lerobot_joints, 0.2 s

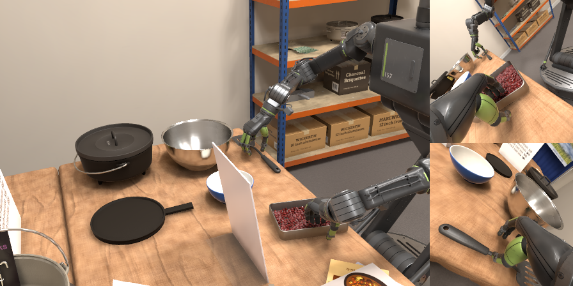R joints 31 51 -47 110 30 -67 49, 491 -250 799, 0 1 -100, 100 0 0, 40, tips 16 21 125, 23 75 125, 6 75 125, -10 40 66, -21 39 60. L joints 56 34 -54 45 108 -89 -103, 518 238 790, -3 -20 -98, 23 95 -20, 44, tips 15 -18 124, 21 -76 125, 4 -77 125, -12 -77 122, -27 -78 110. Torso joints 404. Camera 1132 1054 1558, -31 -84 -45, -93 37 -5
{"right_j1.pos": 31.4, "right_j2.pos": 51.3, "right_j3.pos": -47.0, "right_j4.pos": 109.6, "right_j5.pos": 30.2, "right_j6.pos": -66.7, "right_j7.pos": 48.9, "right_grip.pos": 41, "right_thumb_x.pos": 15.6, "right_thumb_y.pos": 20.6, "right_thumb_z.pos": 124.8, "right_index_x.pos": 23.5, "right_index_y.pos": 75.1, "right_index_z.pos": 125.2, "right_middle_x.pos": 6.0, "right_middle_y.pos": 75.0, "right_middle_z.pos": 124.9, "right_ring_x.pos": -9.7, "right_ring_y.pos": 39.7, "right_ring_z.pos": 66.1, "right_little_x.pos": -21.2, "right_little_y.pos": 38.9, "right_little_z.pos": 59.7, "left_j1.pos": 55.9, "left_j2.pos": 33.6, "left_j3.pos": -53.9, "left_j4.pos": 45.1, "left_j5.pos": 107.8, "left_j6.pos": -89.5, "left_j7.pos": -103.1, "left_grip.pos": 45, "left_thumb_x.pos": 15.1, "left_thumb_y.pos": -17.9, "left_thumb_z.pos": 124.1, "left_index_x.pos": 21.0, "left_index_y.pos": -76.3, "left_index_z.pos": 125.2, "left_middle_x.pos": 4.1, "left_middle_y.pos": -76.6, "left_middle_z.pos": 125.4, "left_ring_x.pos": -12.5, "left_ring_y.pos": -76.7, "left_ring_z.pos": 121.7, "left_little_x.pos": -27.3, "left_little_y.pos": -78.4, "left_little_z.pos": 109.6, "t1.pos": 404.0}

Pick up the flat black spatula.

{"right_j1.pos": 30.6, "right_j2.pos": 50.4, "right_j3.pos": -47.4, "right_j4.pos": 112.9, "right_j5.pos": 27.8, "right_j6.pos": -69.4, "right_j7.pos": 51.4, "right_grip.pos": 43, "right_thumb_x.pos": 15.5, "right_thumb_y.pos": 19.1, "right_thumb_z.pos": 123.9, "right_index_x.pos": 23.4, "right_index_y.pos": 75.3, "right_index_z.pos": 125.2, "right_middle_x.pos": 6.0, "right_middle_y.pos": 75.2, "right_middle_z.pos": 125.0, "right_ring_x.pos": -9.8, "right_ring_y.pos": 39.8, "right_ring_z.pos": 65.3, "right_little_x.pos": -20.5, "right_little_y.pos": 38.9, "right_little_z.pos": 59.8, "left_j1.pos": 55.8, "left_j2.pos": 33.7, "left_j3.pos": -53.9, "left_j4.pos": 45.3, "left_j5.pos": 107.8, "left_j6.pos": -89.4, "left_j7.pos": -103.0, "left_grip.pos": 45, "left_thumb_x.pos": 15.3, "left_thumb_y.pos": -17.2, "left_thumb_z.pos": 124.1, "left_index_x.pos": 21.0, "left_index_y.pos": -76.3, "left_index_z.pos": 125.0, "left_middle_x.pos": 4.1, "left_middle_y.pos": -76.7, "left_middle_z.pos": 125.9, "left_ring_x.pos": -12.5, "left_ring_y.pos": -77.1, "left_ring_z.pos": 121.7, "left_little_x.pos": -27.3, "left_little_y.pos": -79.2, "left_little_z.pos": 109.4, "t1.pos": 404.1}
